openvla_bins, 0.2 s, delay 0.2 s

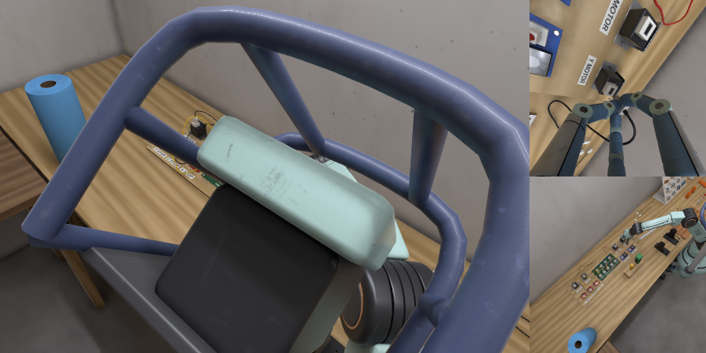R 196 81 961, 28 40 87, 62 -77 15, 5, tips 0 -3 144, 14 5 145, -14 4 144. Base. Camera 1679, 4 -73 -69

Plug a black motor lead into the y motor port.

128 128 128 128 128 128 0 128 128 128 127 128 128 129 129 128 128 128 128
